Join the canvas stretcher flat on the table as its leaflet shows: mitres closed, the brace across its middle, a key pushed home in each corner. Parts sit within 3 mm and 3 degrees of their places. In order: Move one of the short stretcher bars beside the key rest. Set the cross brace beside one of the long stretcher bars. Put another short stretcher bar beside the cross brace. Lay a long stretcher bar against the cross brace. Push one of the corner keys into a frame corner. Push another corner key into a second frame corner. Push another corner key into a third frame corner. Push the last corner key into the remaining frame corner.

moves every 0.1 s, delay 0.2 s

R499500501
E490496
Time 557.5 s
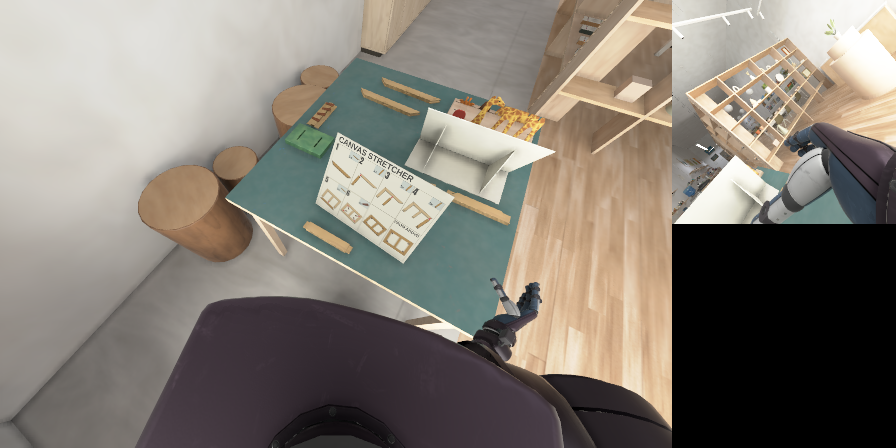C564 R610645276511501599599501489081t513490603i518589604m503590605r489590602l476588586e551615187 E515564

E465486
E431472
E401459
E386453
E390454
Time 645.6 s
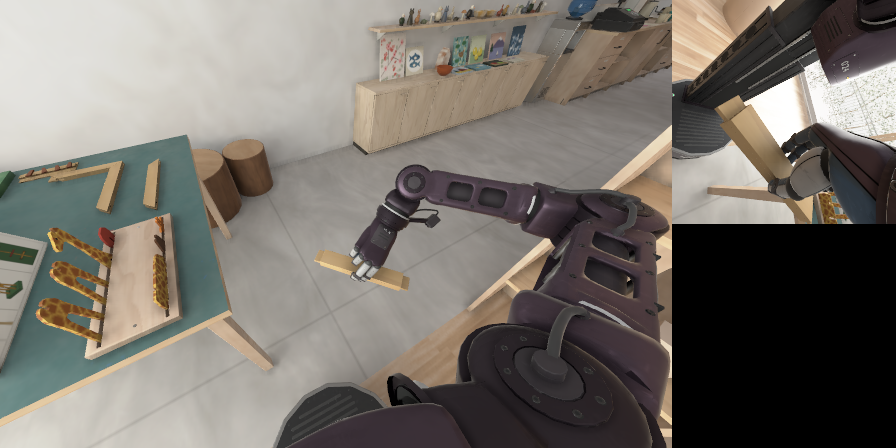C548 R513609313467593513462500407030t511525606i520567607m502567607r492534555l482532550e591563300 E476548

B538455558
B539453560
B542451564
B543451565
B544450566
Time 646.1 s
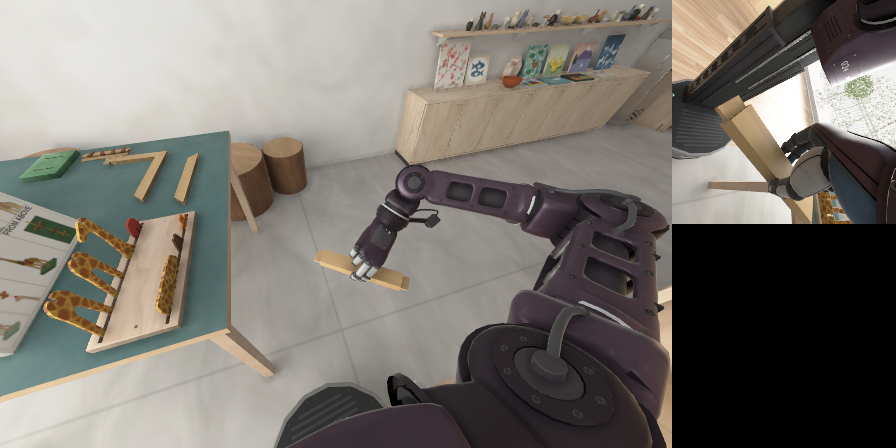C548 R513609313467593514462500407030t511525606i520567607m502567607r492534555l482532550e591563300 E476548

B546448569
B546447570
B547445572
B549444573
B550444574
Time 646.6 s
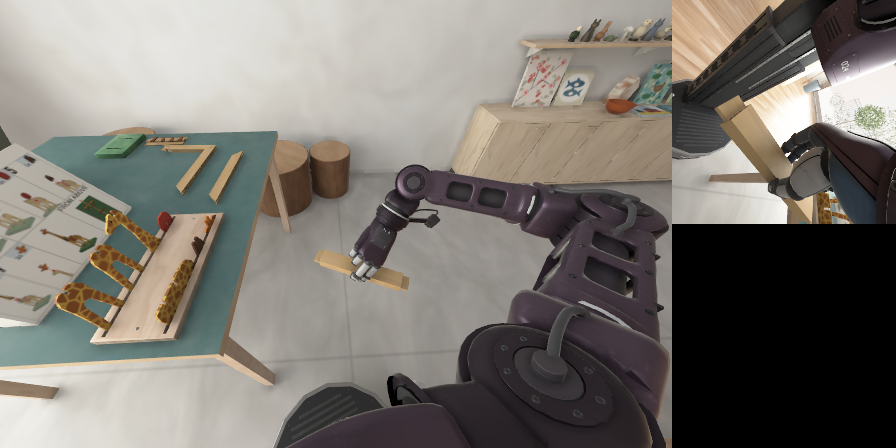C548 R513609313467593513462500407030t511525606i520567607m502567607r492534555l482532550e591563300 E476548

B550444575
B549444575
B550443575
B551443576
B550443575
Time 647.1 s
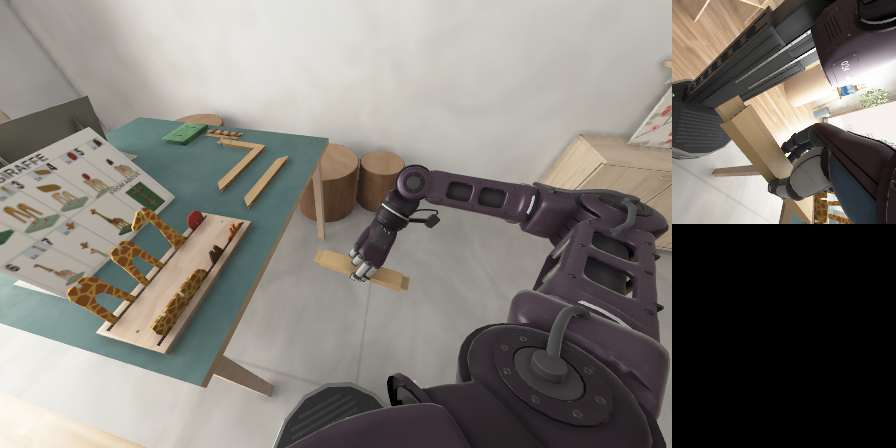C548 R512609313467593513462500407030t511525606i520567607m502567607r492534555l482532550e590563299 E476548

B550443575
B550443575
B549445573
B549445573
B547446572
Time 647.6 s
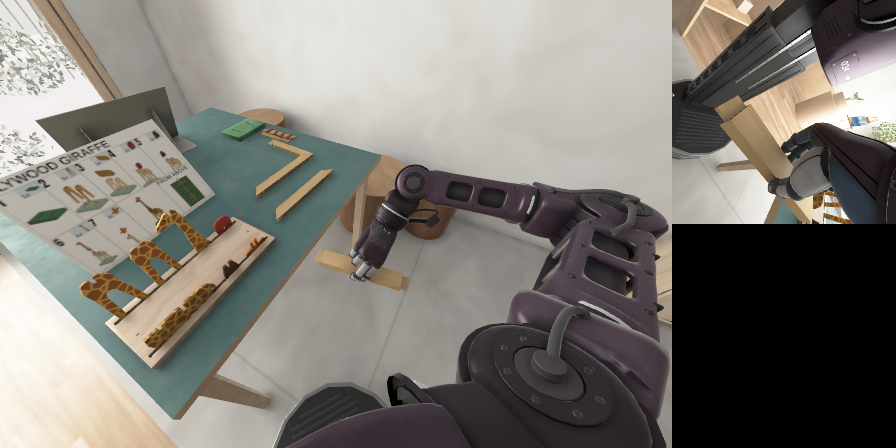C548 R512609313467593513462500407030t511525606i520567607m502567607r492534555l482532550e590563300 E476548

B546447570
B544449567
B544449566
B542451564
B541452562
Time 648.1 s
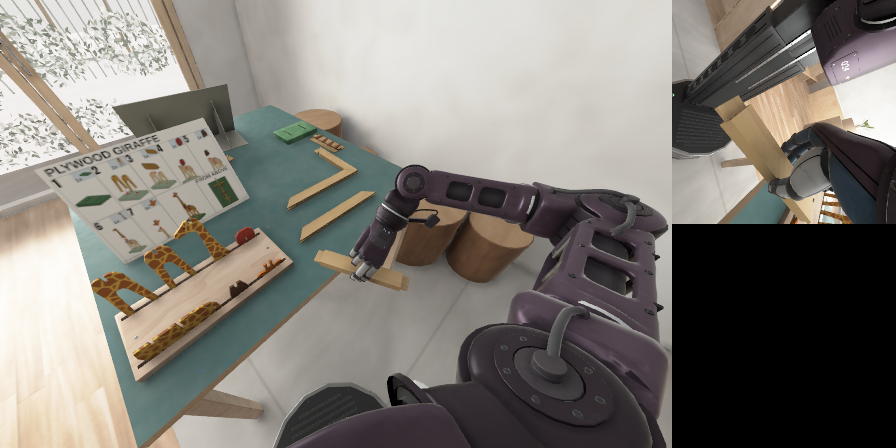C548 R512609313467593513462500407030t511525606i520567607m502567607r492534555l482532550e590563300 E476548

B539455560
B537457557
B535459554
B533461551
B531463547
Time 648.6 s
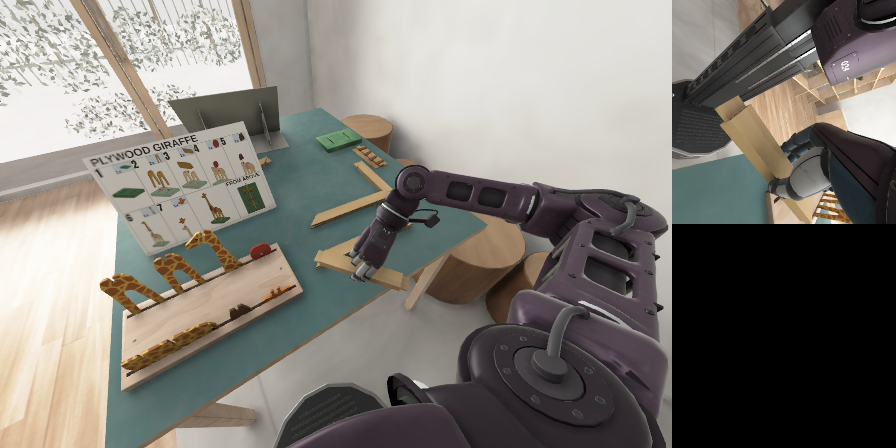C548 R512609313467593513462500407030t511525606i520567607m502567607r492534555l482532550e590563299 E476548

B529465544
B527468541
B524471537
B521473534
B519477530
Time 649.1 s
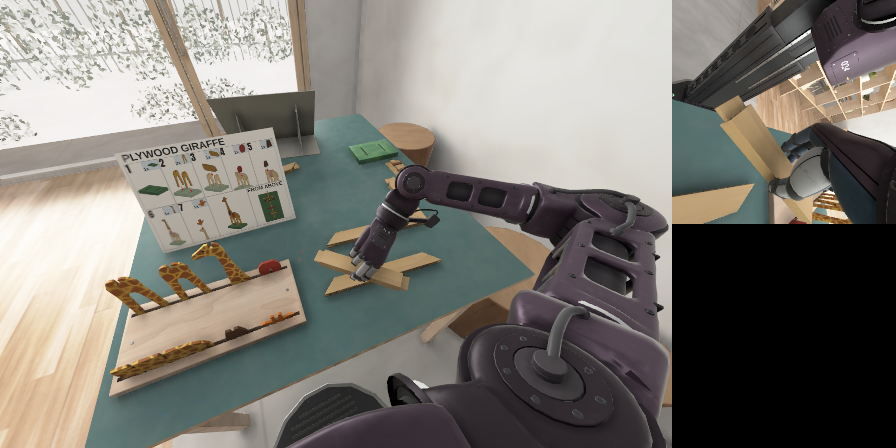C548 R512609313467593513462500407030t511525606i520567607m502567607r492534555l482532550e590563299 E476548

B517479527
B514482523
B512485519
B509489514
B506492511
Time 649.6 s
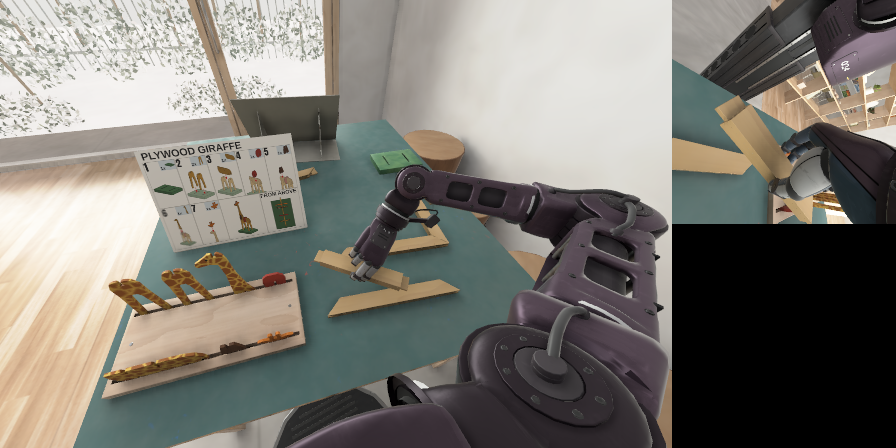C548 R513609313467594513462500407030t511525606i520567607m502567607r492534555l482532550e591563299 E476548

B504495507
hold
hold
hold
R506505513500507500500
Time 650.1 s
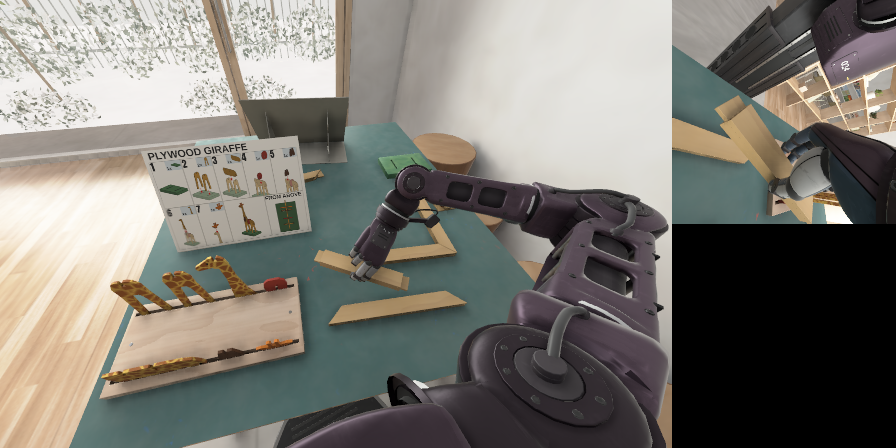C548 R513609313467593513462500407030t511525606i520567607m502567607r492534555l482532550e591563299 E476548

R512511528500513500500
R516515538500518500500
R516516539500519500500
R516516539500520500500
R517516540500519500500
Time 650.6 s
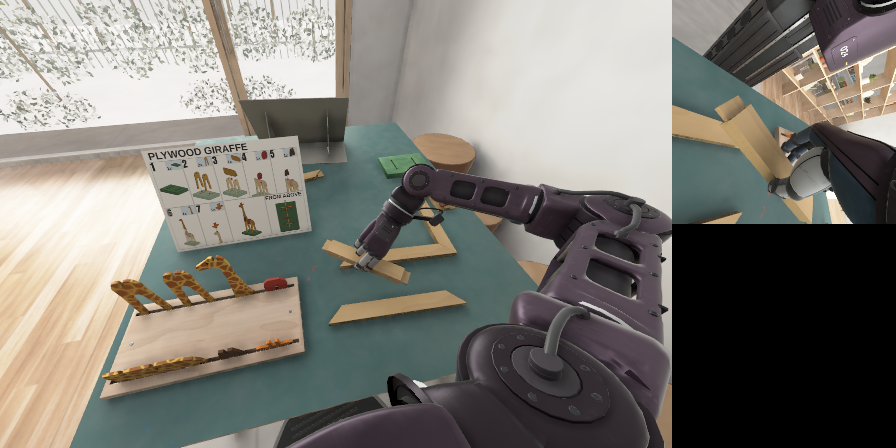C548 R517613322469594518449499414030t511525606i520567607m502567607r492534555l482532550e592563298 E476548

R517516540500519500500
R516516540500520500500
R516516540501520500500
R516515540501520500500
R516515541501520500500
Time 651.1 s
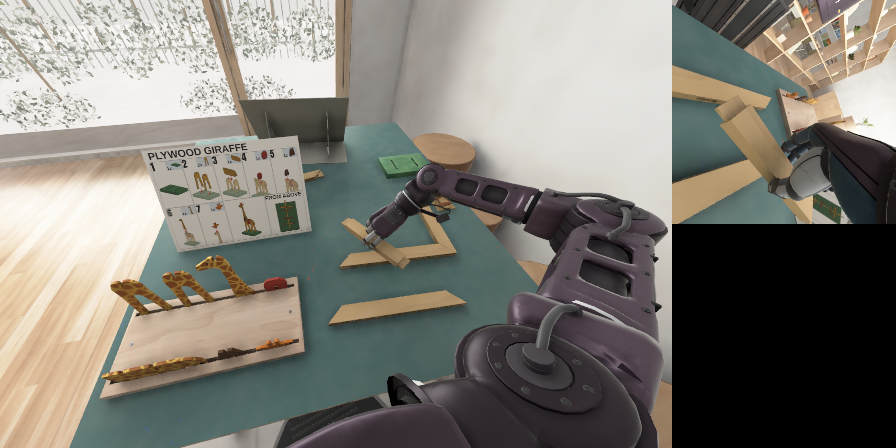C548 R525621342476594526424498435030t511525606i520567607m502567607r492534555l482532550e591565298 E476548

R517516541500520500500
R516516540500519500500
R515515539501519500500
R514515535501518499500e486508512
R512516530501516499500
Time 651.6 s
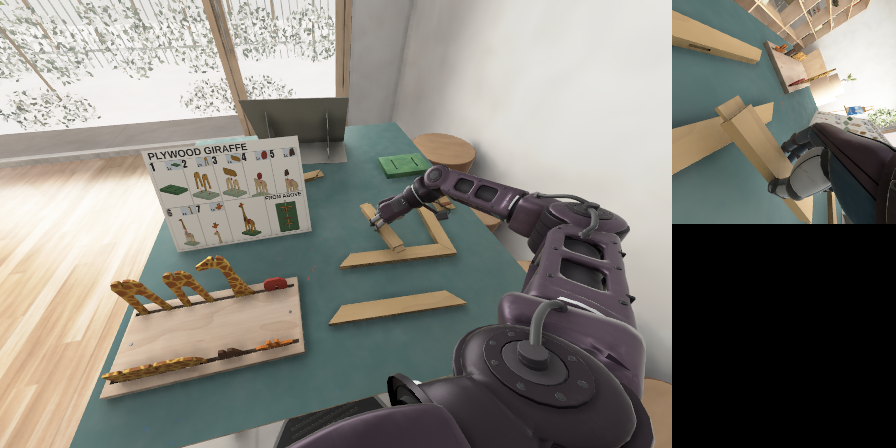C548 R534629363485594532407498464030t511525606i520567607m502567607r492534555l482532550e587570302 E476548

R508517521501513500500
R505518512500510500500
R503517503500506500500
R501516497
R500510496
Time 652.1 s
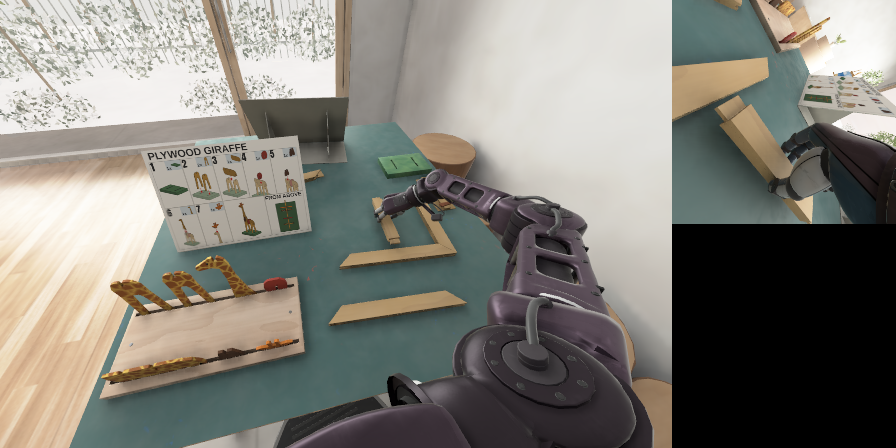C548 R540638376494594534401498488030t511525606i520567607m502567607r492534555l482532550e581574306 E476548

hold
hold
hold
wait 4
R499500497501500500500
R500501495502500500500
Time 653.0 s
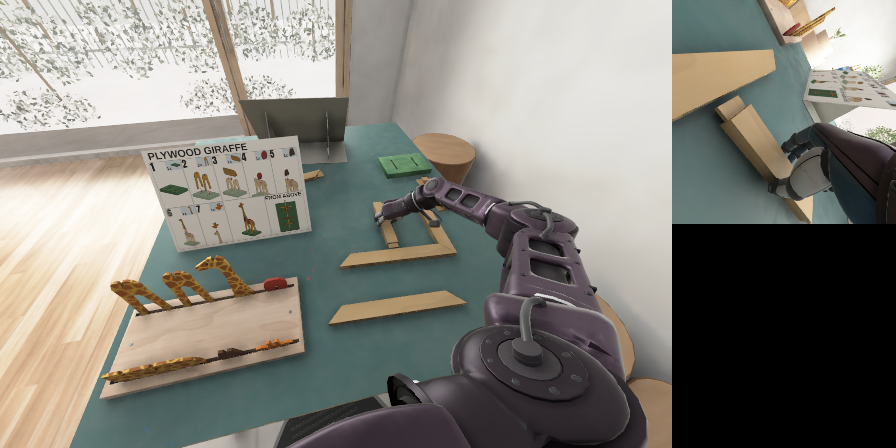C548 R541643376495594535401498490030t511525606i520567607m502567607r492534555l482532550e580576306 E476548

R501501495
hold
R500499498
hold
R499499499
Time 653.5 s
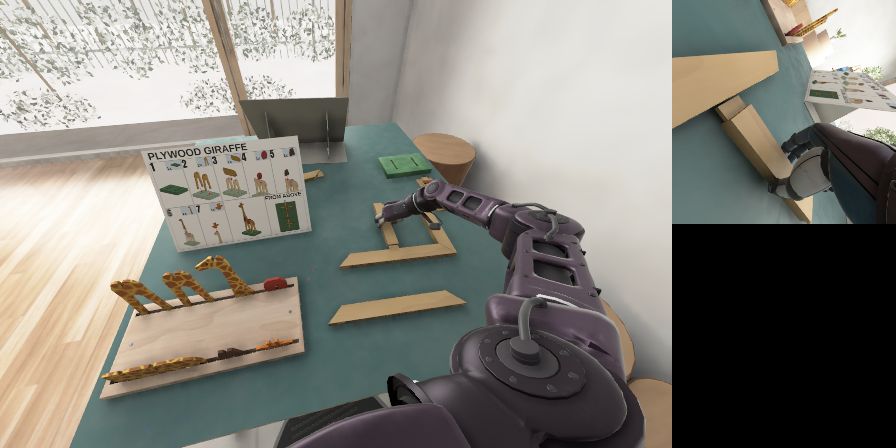C548 R541643375495593536401498490030t511525606i520567607m502567607r492534555l482532550e582576305 E476548

R499499498
R499499496
R500499495
hold
hold
hold
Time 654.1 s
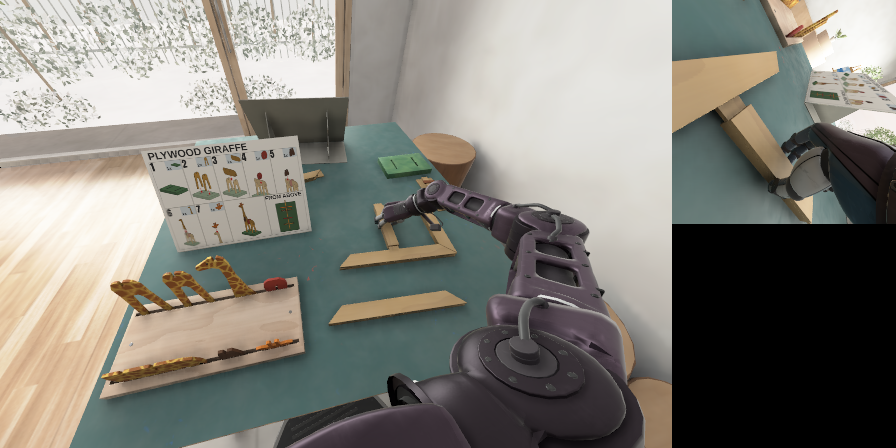C548 R541643373495593536401498490030t511525606i520567607m502567607r492534555l482532550e583576304 E476548

R500499500
R500499501
R499499501
hold
hold
hold
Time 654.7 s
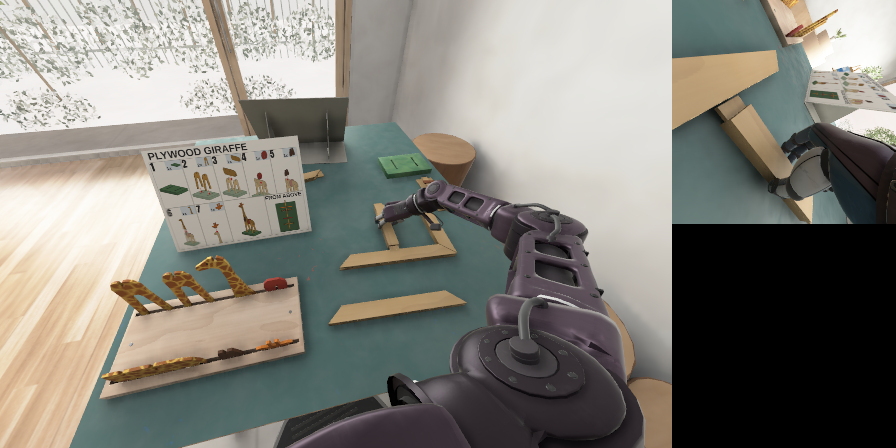C548 R541643374495593536401498490030t511525606i520567607m502567607r492534555l482532550e582576304 E476548

R499499497
R500499495
R500499495
hold
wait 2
R500499496
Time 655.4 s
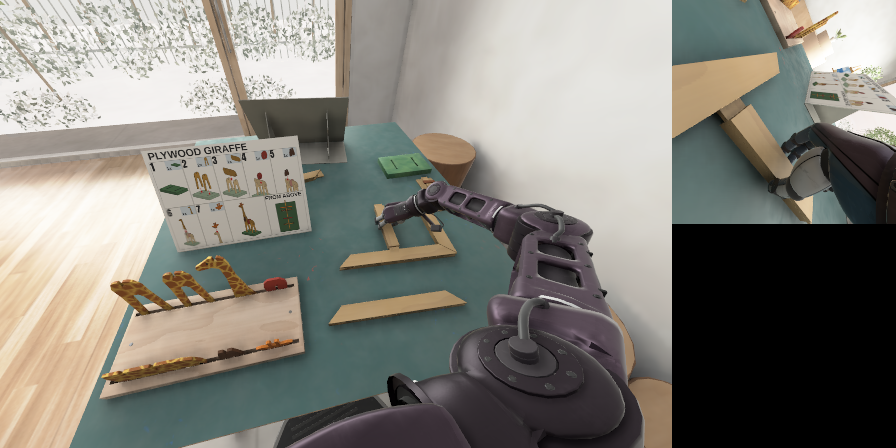C548 R541643373495593536401498490030t511525606i520567607m502567607r492534555l482532550e583576304 E476548

R500499493
R500499491
R500500492
R500500495
hold
R499499499
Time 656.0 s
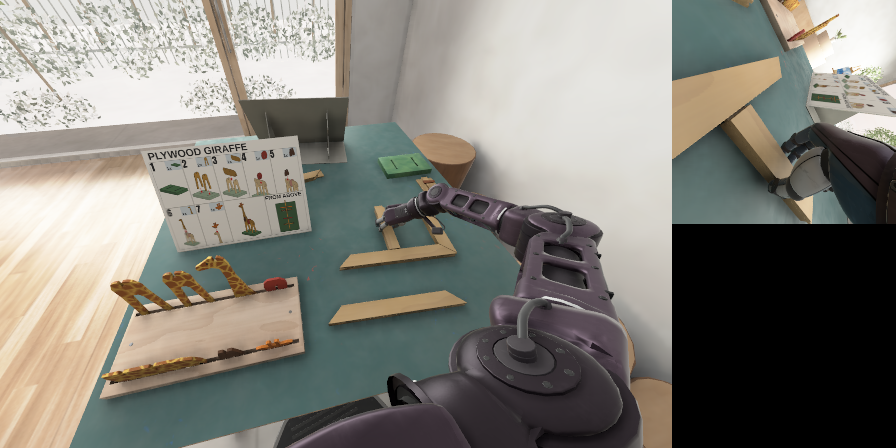C548 R541643370495593536401498490030t511525606i520567607m502567607r492534555l482532550e585575302 E476548

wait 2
Rt498492500i500507500m500506501
Rm500507501
Rt499491500i500507500m500507501
Rt499493499i499504499m500504499
Ri499503499m501503499
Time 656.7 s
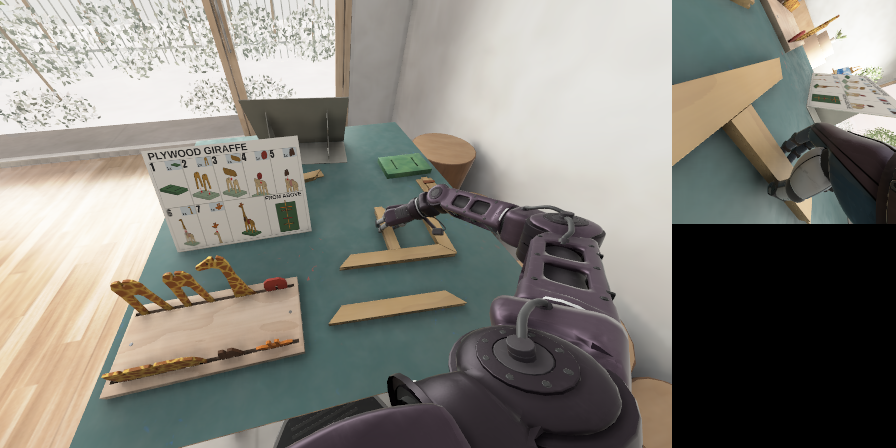C548 R542643370495593536401498490038t510521606i520571607m502571608r492534555l482532550e586575302 E476548

Rt499499499i499503499m501503499
Ri499502499m501503498
Rt500501499
hold
Rt500501499i499499499m500499499
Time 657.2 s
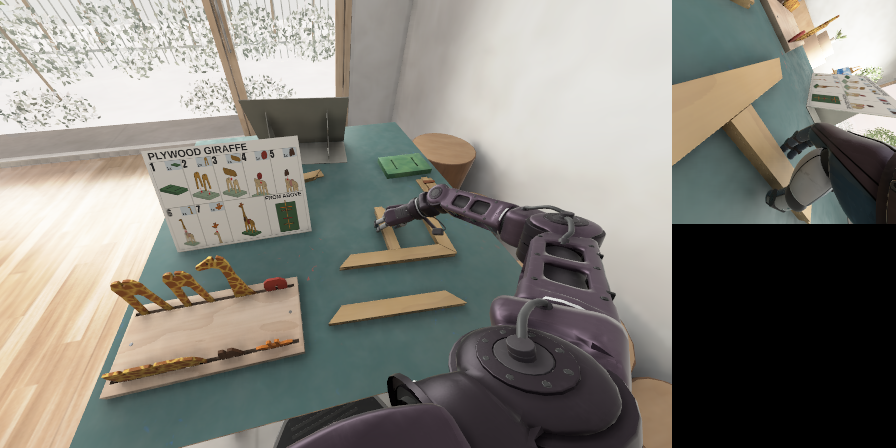C548 R542643370495593536401498490049t509515605i519576606m503577607r492534555l482532550e586575302 E476548

Rt500501500i500498500
Ri500498500
Ri500499500
R499493499
R500483499
R500474499
R500471499
R499477499
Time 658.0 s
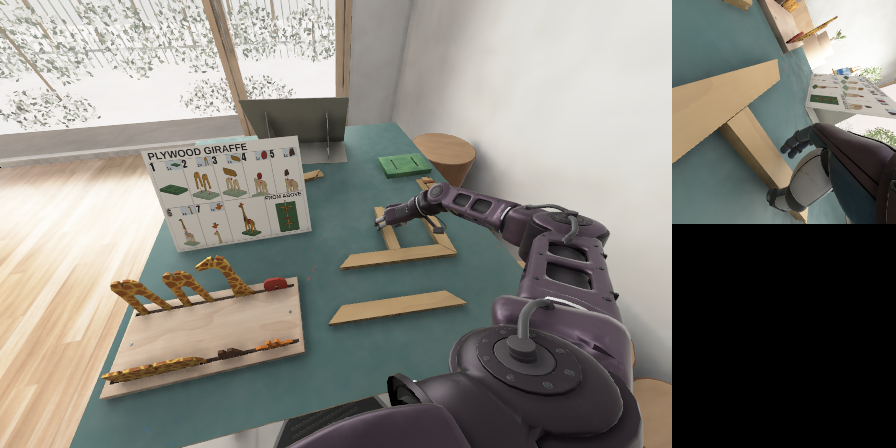C548 R542641370495593536401498490046t509516604i518574605m503577605r492534555l482532550e586573301 E476548

R499488499
R499496499
hold
hold
R484499490
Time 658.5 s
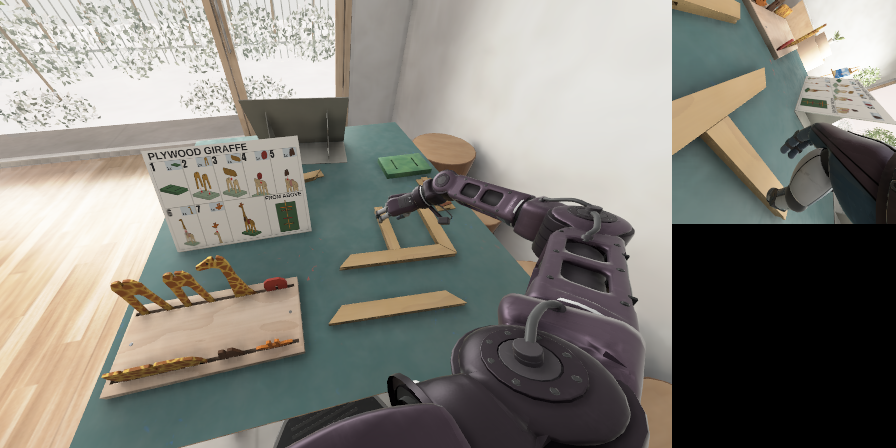C548 R542632370495593536401498490047t509516604i518574605m503577605r492534555l482532550e589569300 E476548

R469498479
R458495471e504491498
R455493468
R453492468
R452493467
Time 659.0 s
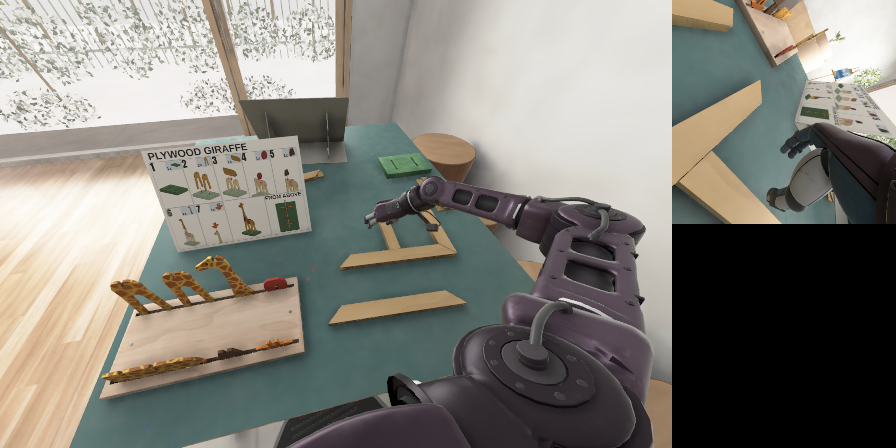C548 R530631362495593536400499490047t509516604i518574605m503577605r492534555l482532550e590568299 E476548

R451492467
R451492467
R451492467
R453493468
R455493469
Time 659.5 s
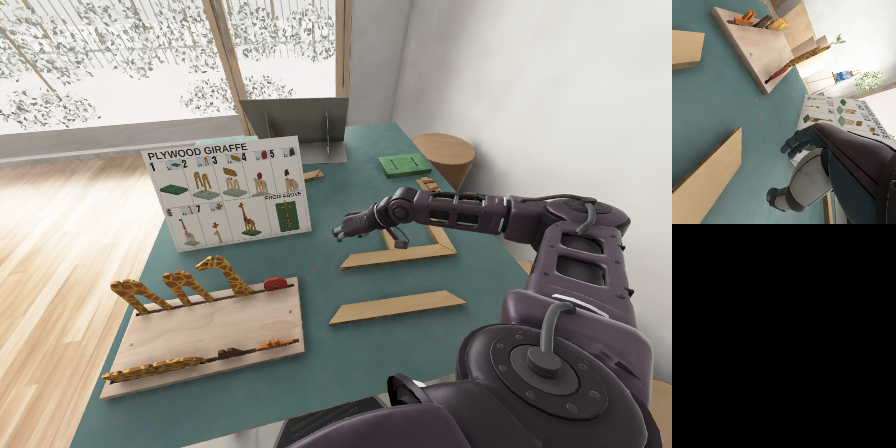C548 R507627346495593536401498490047t509516604i518574605m503577605r492534555l482532550e587567302 E476548

R459493472
R474495482
R489498492
hold
hold
